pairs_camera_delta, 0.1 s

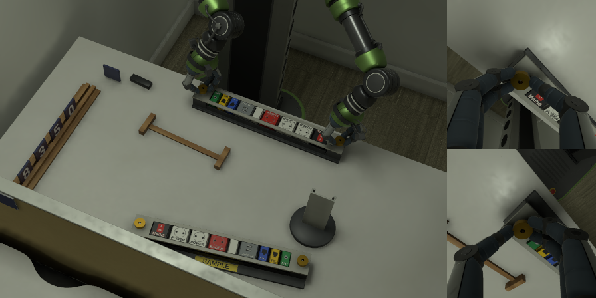R -61 -175 1873, -2 54 84, 89 -37 26, 18, tips 0 -18 144, 12 17 146, -12 17 145. L 317 -26 1793, -2 55 84, -96 23 -17, 18, tips 0 18 145, 12 -17 146, -12 -17 146. Base. Camera 1543, 4 -54 -84

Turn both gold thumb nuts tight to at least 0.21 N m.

R: position x=+0 y=-1 z=+0 rotation rx=-1.1 ry=+20.4 rz=+33.2 grip=-15 thumb thumb_x=+0 thumb_y=+10 thumb_z=-3 index index_x=+0 index_y=-7 index_z=-2 middle middle_x=+0 middle_y=-7 middle_z=-2 | L: position x=+0 y=-1 z=+1 rotation rx=-0.9 ry=+20.6 rz=+33.4 grip=-15 thumb thumb_x=+0 thumb_y=-14 thumb_z=-5 index index_x=+0 index_y=+8 index_z=-3 middle middle_x=+0 middle_y=+8 middle_z=-3
